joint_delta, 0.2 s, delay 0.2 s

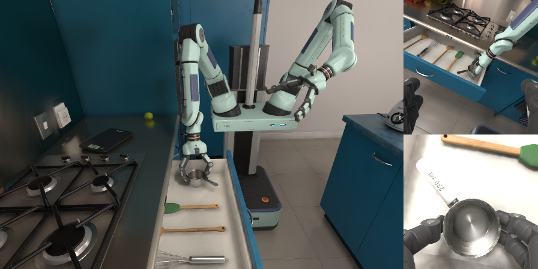R joints 6 34 -20 126 -56 -2 116, 530 -366 40, 31 4 -95, 13 -99 0, 68, tips 0 -46 176, 15 44 178, -15 45 178. L joints -13 11 -5 120 36 54 -11, 504 7 390, 15 -81 -57, -88 -37 30, 152, tips 0 92 177, 15 -91 178, -15 -91 178. Torso joints 491. Camera 1334 -354 681, -89 2 -46, 3 100 -2

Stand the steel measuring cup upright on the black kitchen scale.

R578432621506460606480485t500516497i500487498m500487498
